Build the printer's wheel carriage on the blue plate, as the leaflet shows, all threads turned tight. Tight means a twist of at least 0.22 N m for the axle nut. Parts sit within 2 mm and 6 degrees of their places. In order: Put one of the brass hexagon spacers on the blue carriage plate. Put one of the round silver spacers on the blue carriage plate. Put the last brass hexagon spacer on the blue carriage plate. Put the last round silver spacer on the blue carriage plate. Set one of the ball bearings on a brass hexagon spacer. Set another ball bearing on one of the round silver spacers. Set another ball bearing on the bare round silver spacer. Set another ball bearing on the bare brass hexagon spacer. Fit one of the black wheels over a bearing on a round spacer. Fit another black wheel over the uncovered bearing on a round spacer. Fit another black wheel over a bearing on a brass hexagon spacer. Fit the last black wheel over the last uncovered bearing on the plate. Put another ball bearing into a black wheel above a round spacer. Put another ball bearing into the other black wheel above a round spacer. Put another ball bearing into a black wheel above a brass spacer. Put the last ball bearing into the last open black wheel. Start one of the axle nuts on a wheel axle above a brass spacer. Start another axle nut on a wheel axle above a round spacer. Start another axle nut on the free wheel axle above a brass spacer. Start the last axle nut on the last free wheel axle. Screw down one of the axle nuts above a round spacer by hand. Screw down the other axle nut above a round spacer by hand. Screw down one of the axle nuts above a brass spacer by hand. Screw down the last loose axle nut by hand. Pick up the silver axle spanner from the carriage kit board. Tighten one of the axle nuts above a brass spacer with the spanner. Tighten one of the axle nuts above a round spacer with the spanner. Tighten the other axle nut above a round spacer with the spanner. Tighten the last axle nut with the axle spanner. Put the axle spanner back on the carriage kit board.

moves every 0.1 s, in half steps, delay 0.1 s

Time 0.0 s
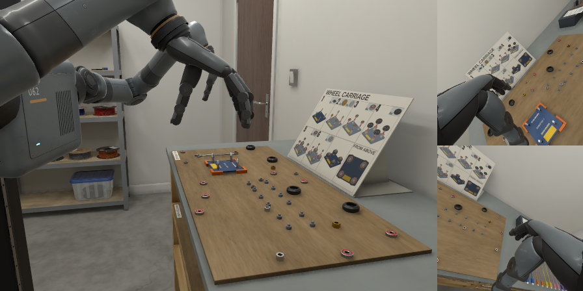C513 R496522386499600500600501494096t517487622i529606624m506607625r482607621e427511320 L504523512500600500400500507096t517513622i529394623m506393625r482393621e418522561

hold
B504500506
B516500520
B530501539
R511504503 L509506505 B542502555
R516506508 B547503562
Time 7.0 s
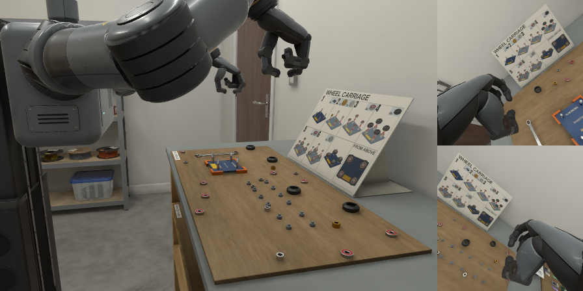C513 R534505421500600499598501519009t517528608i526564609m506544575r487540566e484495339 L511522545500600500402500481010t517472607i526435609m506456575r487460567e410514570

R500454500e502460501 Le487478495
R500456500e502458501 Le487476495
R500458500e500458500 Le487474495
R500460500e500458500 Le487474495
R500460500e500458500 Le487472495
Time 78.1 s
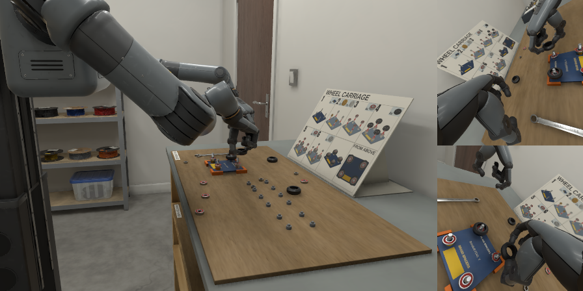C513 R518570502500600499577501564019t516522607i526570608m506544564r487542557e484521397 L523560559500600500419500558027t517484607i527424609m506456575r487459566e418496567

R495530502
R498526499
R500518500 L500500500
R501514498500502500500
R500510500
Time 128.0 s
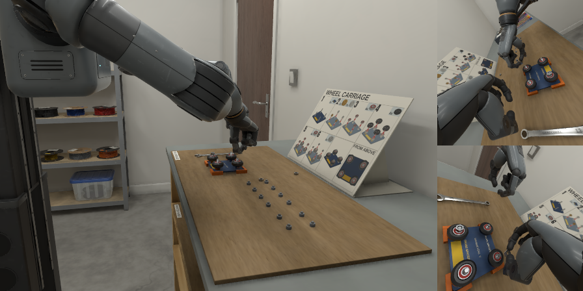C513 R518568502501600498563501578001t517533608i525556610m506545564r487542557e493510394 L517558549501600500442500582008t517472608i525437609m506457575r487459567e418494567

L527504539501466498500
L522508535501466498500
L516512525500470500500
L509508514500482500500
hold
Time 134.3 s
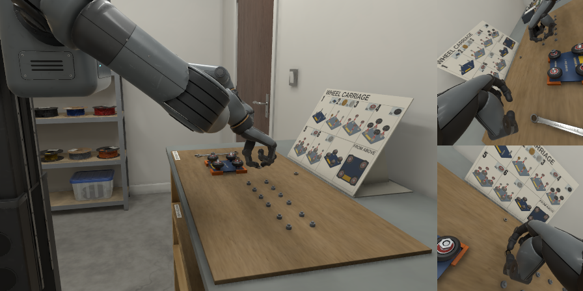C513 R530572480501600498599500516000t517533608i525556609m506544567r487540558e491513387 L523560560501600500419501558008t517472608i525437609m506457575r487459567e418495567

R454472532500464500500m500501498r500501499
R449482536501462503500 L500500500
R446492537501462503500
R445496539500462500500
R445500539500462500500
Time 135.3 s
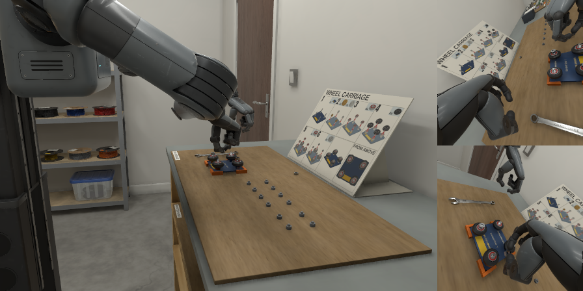C513 R503567498501600498566501575001t517533608i525556609m506545564r487542557e494508389 L523560560501600500419501558008t517472608i525437609m506457575r487459567e418495567

hold
hold
hold
R494508503496500503500
R488516505493500505500
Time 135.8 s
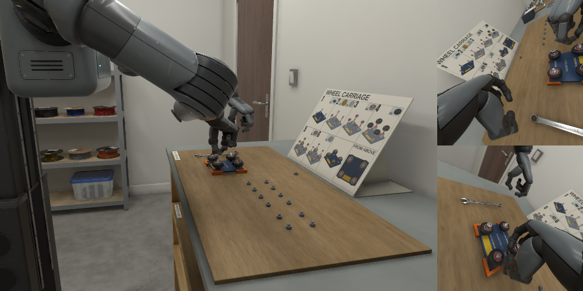C513 R502568498501600498563501578001t517533608i525556609m506545564r486543556e494508389 L523560560501600500419501558008t517472608i525437609m506457575r487459567e418495567

R491518504494500503500
R497514501
R500510500
R500508500
R500508500
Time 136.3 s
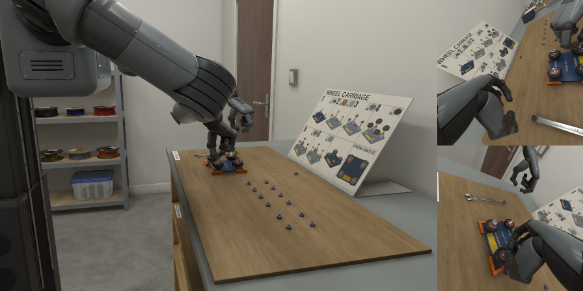C513 R501572499499600494563505578001t517533608i525556609m506545564r486543556e493509392 L523560560501600500419501558008t517472608i525437609m506457575r487459567e418495567

R500506500
R500504500
hold
hold
R499502497500544500500t501509496i499491496 L512504481
R497502496500588500500i499491495e465546545 L523508460e522506493
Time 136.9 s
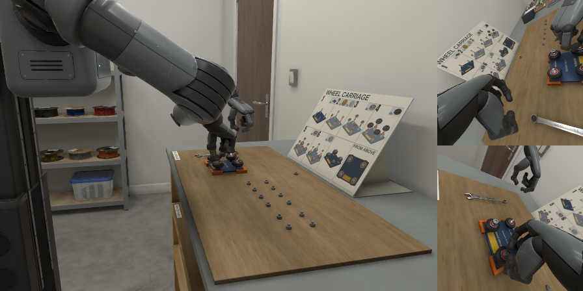C513 R501573499499600495565505576001t517533608i525556609m506545564r486543556e491512394 L523560559501600500419501558008t517472608i525437609m506457575r487459567e419496567

R497502496498606499500t501510495 L533510443500502500500
R497502496498608499500t501507496i499493496 L539508435500504500500
R497502496498608499500t501503499i500498499 L544510430500506500500
R495502497498600499500t501500500i500501500e454516582 L543512432500506500500
R496500498498562499500t501499500i500502500e483494554 L541514431500506500500
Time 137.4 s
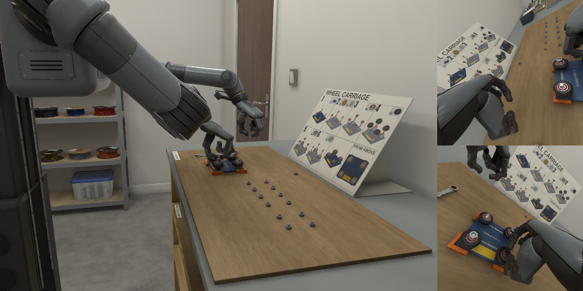C513 R500573498496600497600504499001t516533608i525556609m506545564r486543556e480522409 L532563545500600500420500560008t517472608i525437609m506457575r487459567e427499564

R498496499498524499500t500497500i500503500 L542512429501506498500
R503476495t500496500i500503500e511488501 L543510428501508498500
R504456488t500495500i500506500m500499503r500499503 L541510427500508500500
R513444471500496500500t501498500m500499506r500498506 L540510428500508500500
R524446450500492500500m500498507r500497507 L541510431501508498500
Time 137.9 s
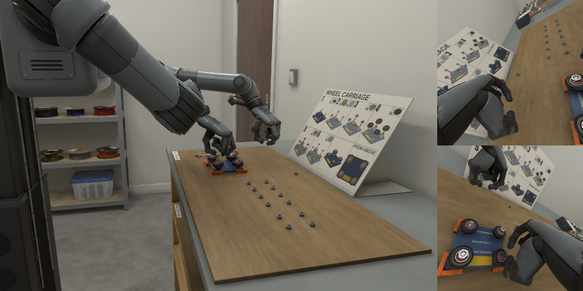C513 R500567496496600498596503471008t517529608i525562609m506544565r487542558e480520413 L545566525500600500425500566008t517472608i525437609m506457575r487459567e443506554

R532458431500486500500m500500507r500499506 L543512432501508498500
R535474421501480498500m500500505r500500505 L542512429500508500500
R540486417501476498500 L542512429500506500500
R540492417501474498500m500500502r500500502 L541516431501506498500
R537498418500470500500 L539518435501506498500
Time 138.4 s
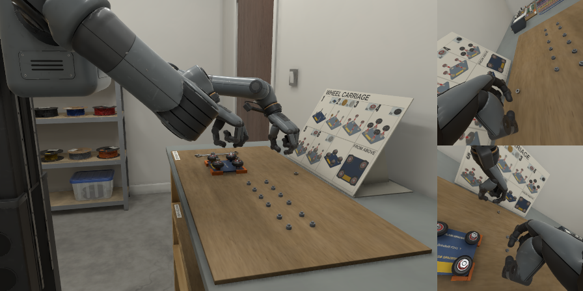C513 R509559480497600498599503485008t517529608i525564609m506543574r487540566e486519393 L556569508500600500429500571008t517472608i525437609m506457575r487459567e454508544

R537500418500468500500 L534522441
R539500419501466498500 L523524460500502500500
R540500417501466498500e488456390 L511524479
R538502416501468498500e482450398 L504514493
R536504419501472498500e475450405 L500504500499500497500
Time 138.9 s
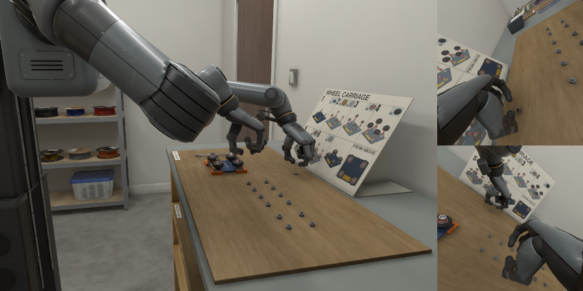C513 R520559457498600498599502515008t517529608i525564609m506543575r487540566e486511364 L564575495500600500432499573008t517472608i525437609m506457575r487459567e464509531

R533506425501476498500
R531508433501480498500
R524512450501484498500 L500500500
R515516467500490500500
R508510484
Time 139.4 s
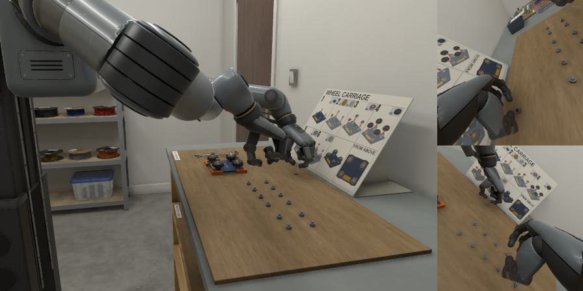C513 R528561439499600499593501536008t517529608i525564609m506543575r487540566e479500344 L564576495501600500432500573008t517472608i525437609m506457575r487459567e463509531

hold
hold
hold
L498510499
L498520499500502500500
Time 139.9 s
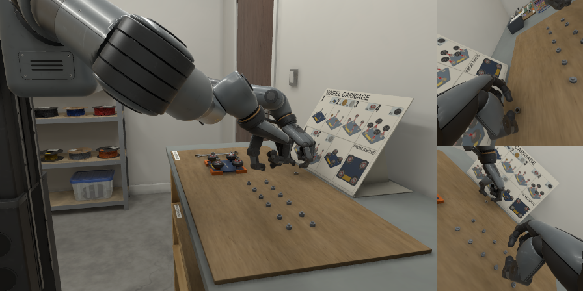C513 R530562437499600498593502538008t517529608i525564609m506543575r487540566e478500343 L564576495501600500432501573008t517472608i525437609m506457575r487459567e463510531

L500526500
L502522501t501497500i500503500
L500516500t500495500i499505500
L498510499i499505500
L500504500i500505500
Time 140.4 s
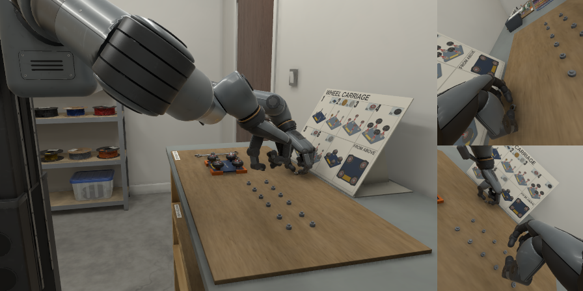C513 R530562437499600498593502538008t517529608i525564609m506543575r487540566e478500343 L564582495501600500432501574005t517469608i525439609m506457575r487459567e464511528

Lt500498500i499505500
Lt500501500i500503500
Lt501500498i500502498r500500499
Lt501498498i500503497m500500498r500500497
Lt501497498i500502498m500500497
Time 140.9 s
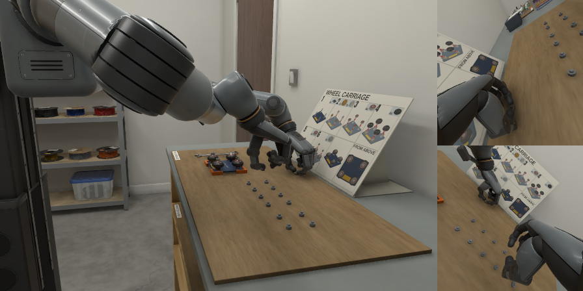C513 R530562437499600498593502538008t517529608i525564609m506543575r487540566e478500343 L564582495501600500432501574001t517468607i525444609m506457575r487459566e464511528

Lt501495499i500504499r500500497
Lt501494498i500505498m500500497r500500497
L500498500m500500497r500500497
L500490500t501493498i500507497m500500497r500500497
L497476501m500500497r500500497
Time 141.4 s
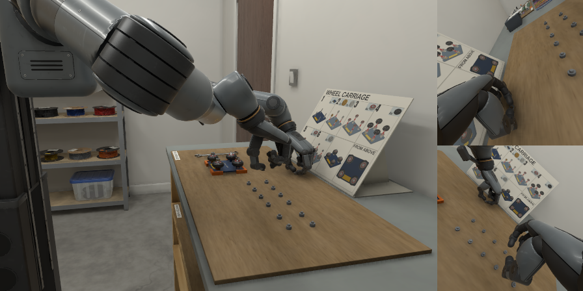C513 R529562437499600498593502538008t517529608i525564609m506543575r487540566e478500343 L564582495501600500432501574001t517467607i525444609m506456570r487459562e464511528

L494456503t501493497m500500497e491486534
L484440509500498500500m500500497r500499497
L460432524
L436440539499496502500m500499497
L420454553499494502500r500499499
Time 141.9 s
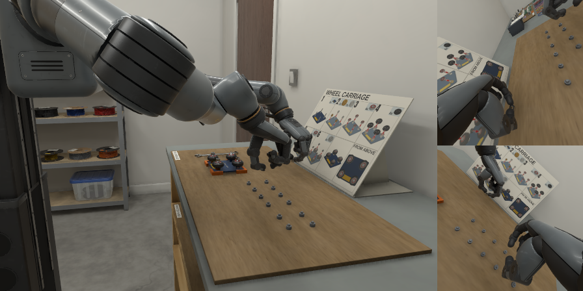C513 R530562437499600499593502538008t517529608i525564609m506543575r487540566e478500343 L560570497501600500432500573000t517467608i525444610m506456566r487459558e459508539

L411472557499494502500
L407486560499494502500
L405496560499494502500
L406502559500494500500
L408504558500496500500
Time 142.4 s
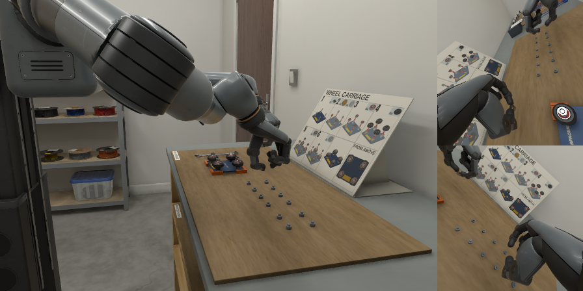C513 R530562437499600499593502538008t517529608i525564609m506543575r487540566e478500343 L536562512501600500427500569001t517467608i525444610m506455564r486458557e435505558

L418506552499496502500
L432510543499496502500
L455516530
L475518518499498502500
L491512509
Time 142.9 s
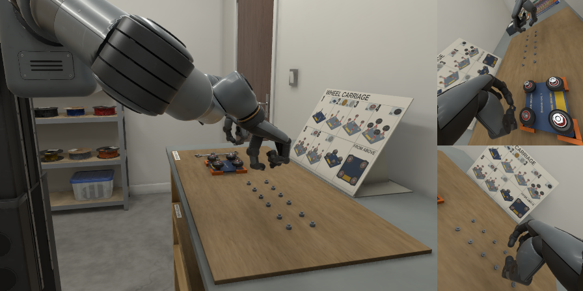C513 R529562437499600498593501538008t517529608i525564609m506543575r487540566e478500343 L516565524501600500425501566001t517467608i525444610m506455564r486458557e415498566

hold
L500500500502500501500
hold
hold
L494508494498500499500
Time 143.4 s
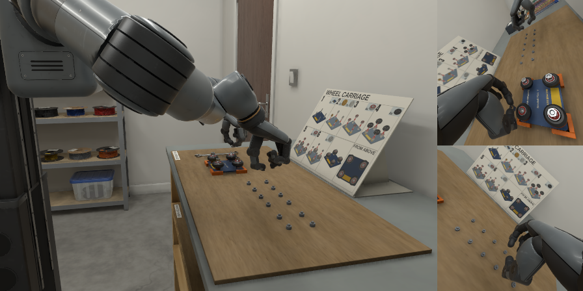C513 R530562437499600498593502538008t517529608i525564609m506543575r487540566e478500343 L515566525500600501425500566001t517467608i525444610m506455564r486458557e414498567

L490516490
L490518493
L495514497
L500510500
L500508500
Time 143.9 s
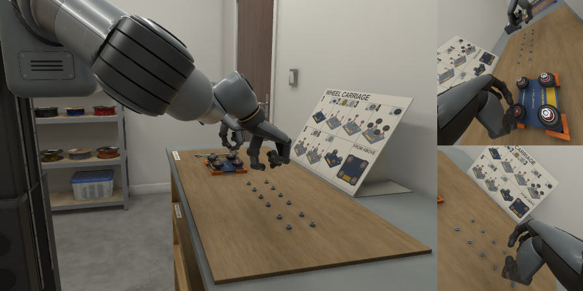C513 R529562437499600498593502538008t517529608i525564609m506543575r487540566e478500343 L513570524501600500425501566001t517467608i525444610m506455564r486458557e413500566

L500508500
L500508500
hold
Lt500494497i499507495
hold
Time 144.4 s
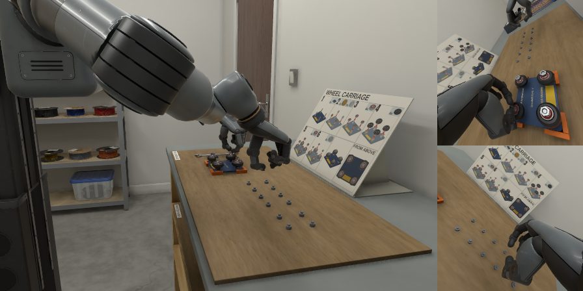C513 R530562437499600498593502538008t517529608i525564609m506543575r487540566e478500343 L513571524501600500425501566001t517467608i525444610m506455564r486458557e413500566

hold
Le495508497
Le489528487
Le483548477
Le481556472
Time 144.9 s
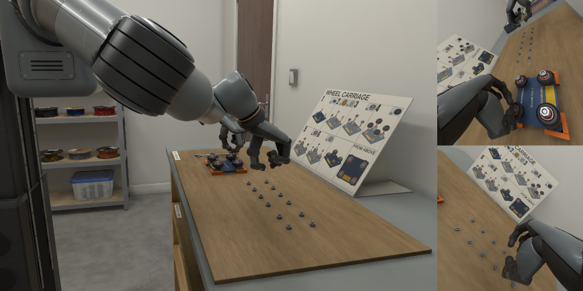C513 R530562437499600498593502538008t517529608i525564609m506543575r487540566e478500343 L513572524501600500425501566001t516468608i525445609m506455564r486458557e412503565

Le483556468
Le489540474
hold
hold
L500502500502546501500
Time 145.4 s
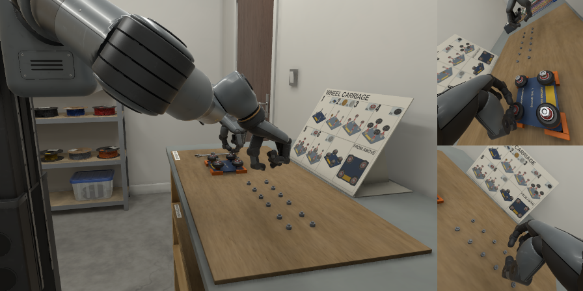C513 R530562437499600498593501538008t517529608i525564609m506543575r487540566e478500343 L513572524501600500425501566001t516467608i525445609m506455564r486458557e409514558

L498504499502592501500t501491496i499508494e571480506
L498504499500612500500t502490496i499509494
R502502501 L499502497500614500500
L499502497500614500500
L499502497500606500500t501493497i499507496
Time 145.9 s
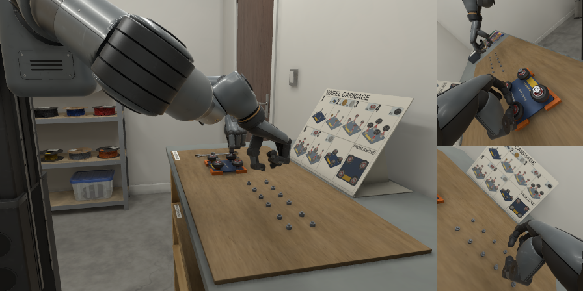C513 R529562437499600498593501538008t517529608i525564609m506543575r487540566e478500343 L513572523501600501499499600001t516467608i525444609m506455564r486458557e432510556

L499502497499568502500t501498499i500503499
L499502497499520502500t500501500i500499500
L500502500500460500500t500502500i500498500
L501502503500412500500i500497500
L499502506500390500500t500503500i501497500
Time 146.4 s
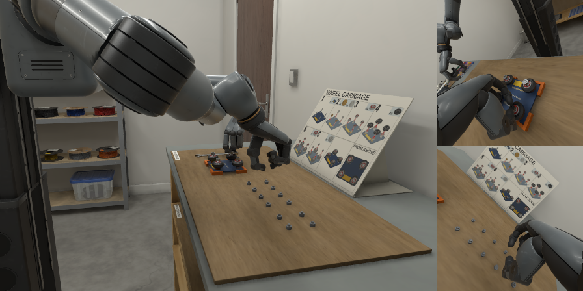C513 R530562437499600499593502538008t517529608i525564609m506543575r487540566e478500343 L513572522501600500527500596002t516468607i525444609m506455564r486458557e436510555

L497500505500388500500t500503500i500497500
L498500504500388500500t500502500i500496500m500500502r500501502
L501500503500390500500t500499500m500501505r500501504
L500498500499392497500t501498500m500500506r500502506e422528486
L500498500499394497500m500500506r500501506
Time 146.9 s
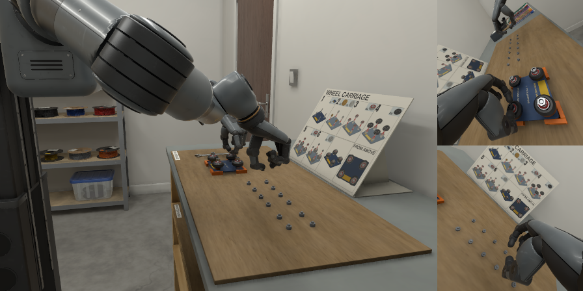C513 R529562437499600498593502538008t517529608i525564609m506543575r487540566e478500343 L513572524499600501425498566007t516471608i525438609m506456567r487459559e408514558

L497498501499392497500m500500506r500501505e443580432
L497500501501388498500r500500504
L497500501501386498500m500500503
L497500501503386499500t500499500i500502500m500500502
L498500499502386501500t500496500i499505500
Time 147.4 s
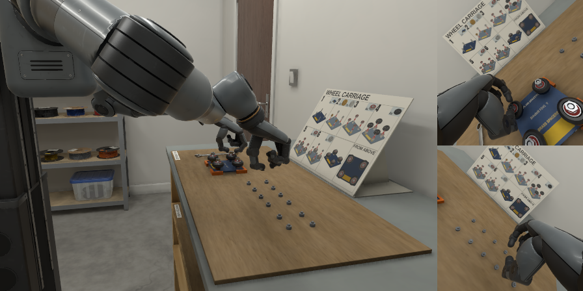C513 R529562437499600498593502538008t517529608i525564609m506543575r487540566e478500343 L512572525500600499404500472006t517469607i525438609m506456574r487460566e401535535

L498498499503388499500
L497498496503422499500t500496500i499505500e542526434
Lt501502500i500505500
L500502500502494501500t501500499i500503498m500500499
Lt501497498i500505497m500500497r500500498
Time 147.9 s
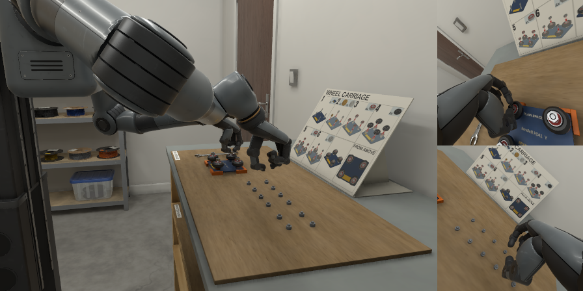C513 R530562437499600499593502538008t517529608i525564609m506543575r487540566e478500343 L512572524500600500442500419001t517467608i525442610m506456575r487460566e409542521

L498502499500502500500t501495498i500504497r500500497
L498502499500538500500t501493498i500506497m500500497
L500502500500582500500t501493498i500507497m500500497r500500497
L500502500500606500500t501492497i499508496m500500497r500500497
L500502500500614500500m500500497e467436609
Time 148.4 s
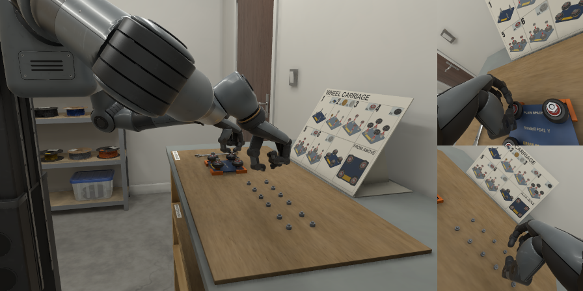C513 R530562436499600499593502538008t517529608i525564609m506543575r487540566e478500343 L512572524500600500421500438001t517467607i525443609m506456571r487460563e405539527

L500502500500614500500t502492497i499509495m500500497r500500497
L503502499500614500500
L503502499500612500500t503491496i499510494m500500497r500499497
L502502501498608499500e556412573
L502502501497606501500
